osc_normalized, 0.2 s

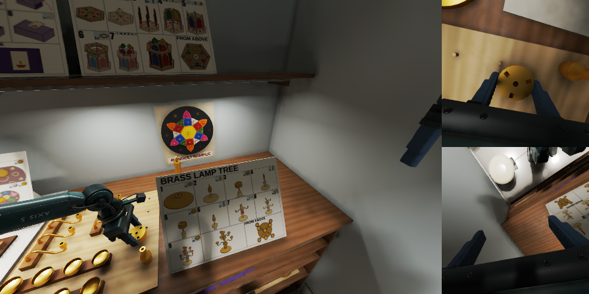R 349 -400 416, -2 0 -100, 0 100 0, 110. L 425 311 35, 8 -22 -97, -95 -32 0, 57. Base. Head 1 29. Camera 121 2 565, 87 1 -49, 2 -100 0

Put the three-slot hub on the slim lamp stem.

[0.000, 0.000, 0.000, 0.000, 0.000, 0.000, -1.00, 0.060, -0.006, 0.146, 0.009, 0.004, 0.091, 0.14, 0.000, 0.000, 0.000, 0.000, 0.000]
